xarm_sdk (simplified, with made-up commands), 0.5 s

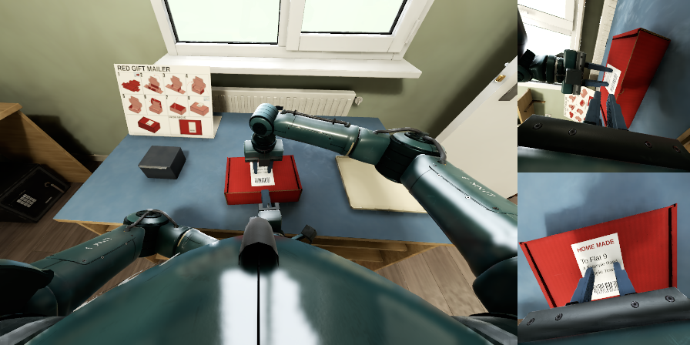R 495 -13 87, 11 1 -99, 6 -100 0, 35. L 363 -19 123, 98 6 -21, -21 -2 -98, 12. Base. Head 0 50. Camera 106 0 532, 64 0 -77, 0 -100 0
right.set_servo_cartesian([494.7, -13.3, 86.9, -179.9, -6.2, 3.4])
right.set_gripper_position(271)
left.set_servo_cartesian([363.0, -18.5, 122.6, -102.2, -0.3, -86.2])
left.set_gripper_position(94)
base.move(0.0, 0.0, 0.0)
head.move(0.0, 49.9)

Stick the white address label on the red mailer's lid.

right.set_servo_cartesian([474.8, -14.5, 99.2, -179.9, -6.0, 3.4])
left.set_servo_cartesian([363.3, -18.4, 122.4, -102.2, -0.3, -86.2])
head.move(-0.2, 49.9)
